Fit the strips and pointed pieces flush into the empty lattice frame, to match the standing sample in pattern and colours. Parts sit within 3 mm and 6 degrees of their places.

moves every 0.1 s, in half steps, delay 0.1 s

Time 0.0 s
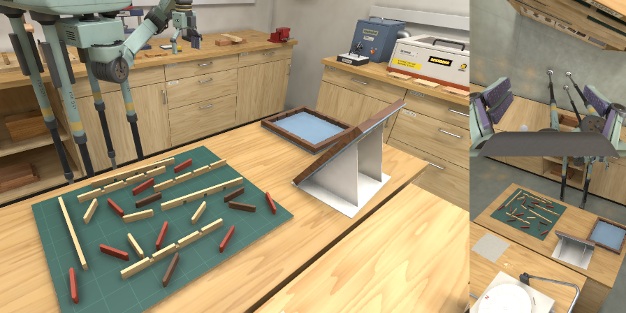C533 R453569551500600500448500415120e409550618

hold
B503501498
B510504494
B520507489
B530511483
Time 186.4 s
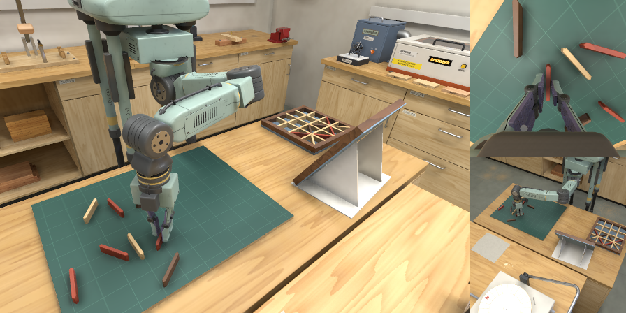C533 R465624361500600500400500508011e512563438

hold
R500498500
R500484500
R502464502
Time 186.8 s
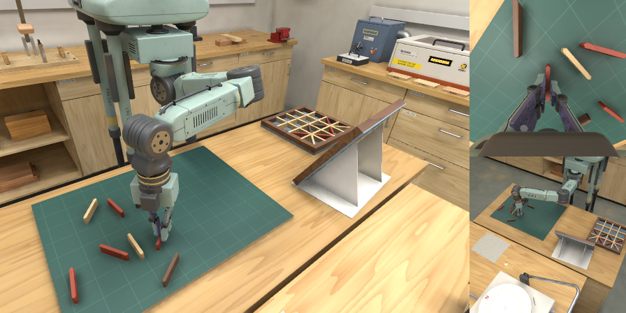C533 R465624361500600500400500508007e512563438

R519454525500494500500
R541452553500486500500e531466555
R559466574500480500500e545468579
R565484585502478500500e556504583
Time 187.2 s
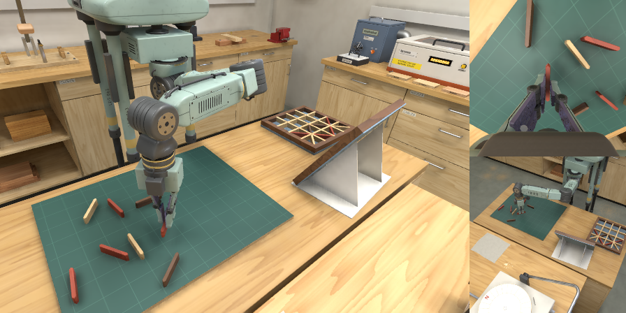C533 R471614368500600499400500502007e517556449

R568498589502478500500e559524587
R570502589502476502500e552516594
R570500589502476502500e541502600
R570502593502476500500e534500605
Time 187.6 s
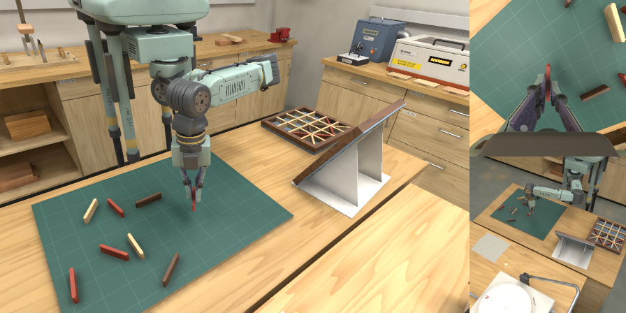C533 R483613384500600499401500487007e526559464

R570502593502476500500e527500609
R570500591502476500500e521504610
R570500589502476500500e512504608
R570502591502476500500e505504611
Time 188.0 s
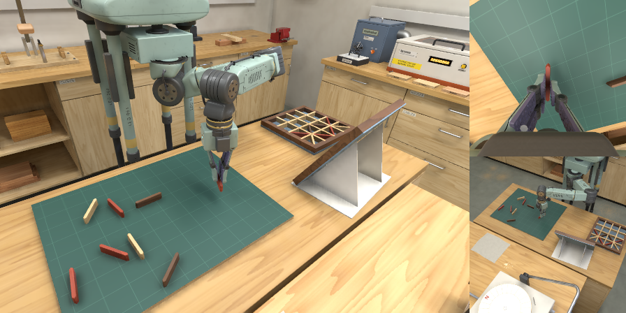C533 R500613406501600499405500468007e533560493

R568500589502476502500e498506606
R570500589502476502500e491508605
R572500590502476500500
R572500590502476500500e477504604
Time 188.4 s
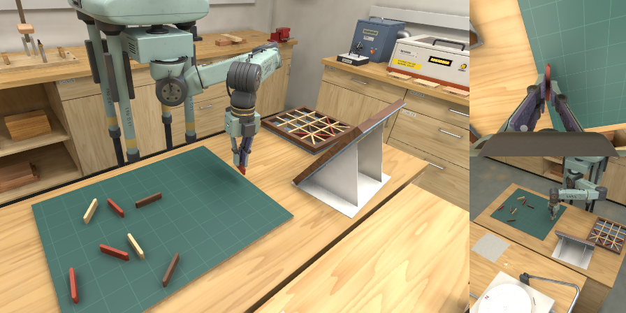C533 R512613422500600500411500454007e532561510

R568500589502478500500e468494598
R570500591502476500500e465498592
R570500589500476500500e463506586
R572500590500476500500
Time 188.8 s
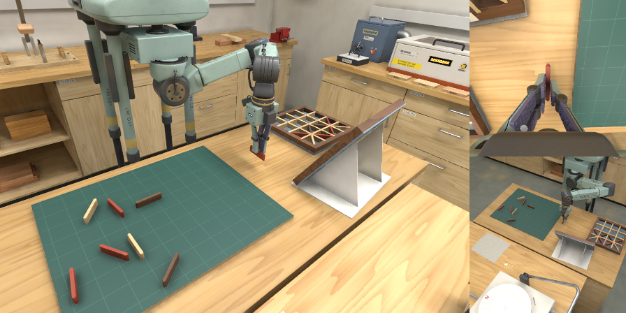C533 R527613442500600500421500439007e526562531

R568502589502478498500
R570502589502476498500e463512562
R570500589502476500500e462506556
R570500589502476500500e465508549
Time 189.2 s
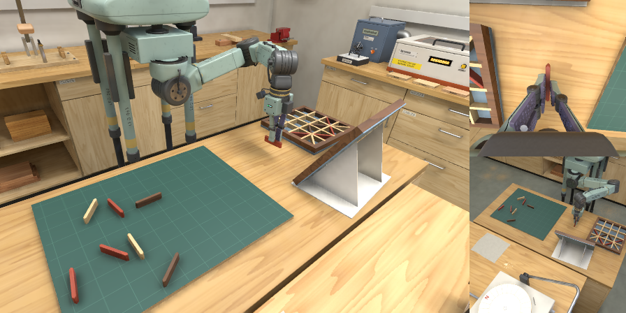C533 R541614461500600500432500426007e517565547

R568500589502476500500e467508543
R570500591500476500500e470508536
R570500591500476500500e471506532
R570500589502476498500e478506524
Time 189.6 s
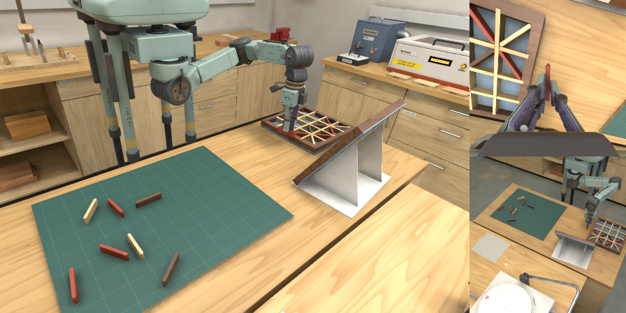C533 R556613480499600500446500416007e510567556

R570500591502476498500e481504520
R570500589502478498500e488504512
R570500589502476498500e493502507
R569500587502476500500e498502502
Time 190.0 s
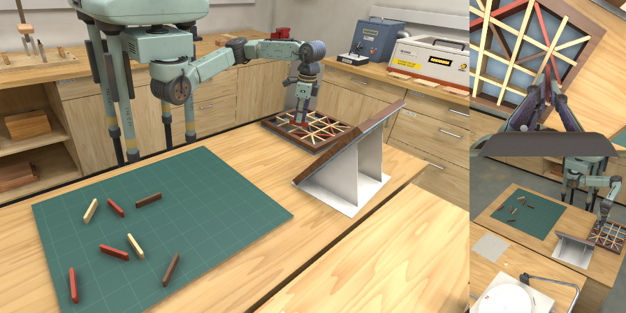C533 R570613499500600500462500408007e506568561

R570500589500476500500e504502497
R570500589500476498500e505502495
R569502585502478498500e510504490
R566506579502480498500e515504485
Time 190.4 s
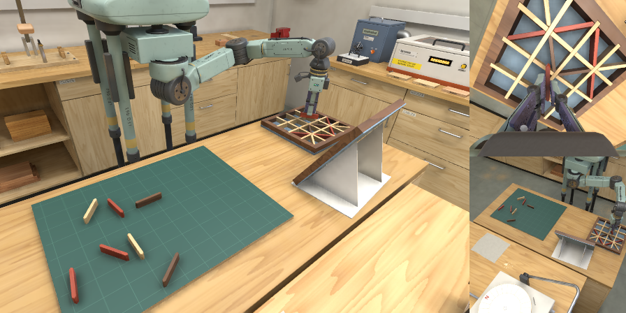C533 R585614518499600499479499402007e507569561

R551516564502484498500
R534522540502488498500
R517516517
R507506503
